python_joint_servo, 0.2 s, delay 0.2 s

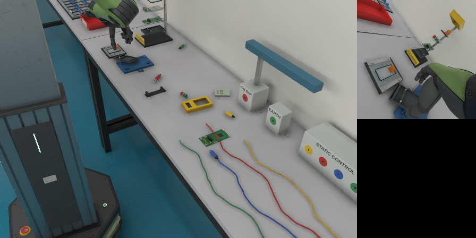R joints -26 39 108 -77 76, 284 -434 886, -17 -2 -99, 50 -87 -6, 71, tips 15 4 124, 24 90 125, 7 90 125, -10 40 66. Torso joints 875. Base. Camera -1160 -117 1635, 71 -30 -64, -39 -92 0
arm.servo_j([-0.452, 0.679, 1.885, -1.350, 1.325])
arm.gripper.move(0.071)
arm.move_thumb(0.015, 0.004, 0.124)
arm.move_index(0.024, 0.090, 0.125)
arm.move_middle(0.007, 0.090, 0.125)
arm.move_ring(-0.010, 0.040, 0.066)
torso.move(0.875)
base.move(0.000, 0.000, 0.000)

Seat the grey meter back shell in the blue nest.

arm.servo_j([-0.407, 0.613, 1.726, -1.225, 1.269])
arm.move_thumb(0.015, 0.003, 0.124)
